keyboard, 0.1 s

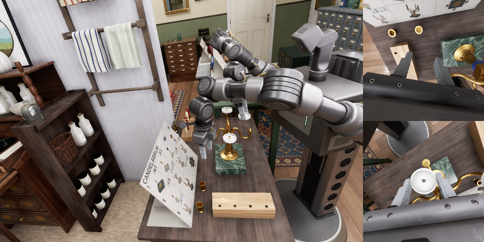R 228 496 815, 20 98 -9, -43 0 -90, 54. L 23 549 640, 1 100 1, 50 -1 87, 49. Base. Camera 780, -8 51 85, 99 15 0

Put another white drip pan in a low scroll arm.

R> f9 x10
